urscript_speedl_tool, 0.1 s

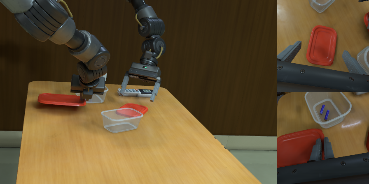R -144 428 1341, -15 68 71, 98 2 18, 8. L 43 417 1398, -22 79 -57, -93 0 36, 110. Camera 474, 3 28 96, 99 -11 0

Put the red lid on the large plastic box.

speedl(in_tool([0.015, -0.090, -0.120, -0.71, -0.28, 0.80]), a=5) # right
rq_move(241) # right
speedl(in_tool([0.000, 0.000, 0.000, 0.00, 0.00, 0.00]), a=5) # left
rq_move(0) # left
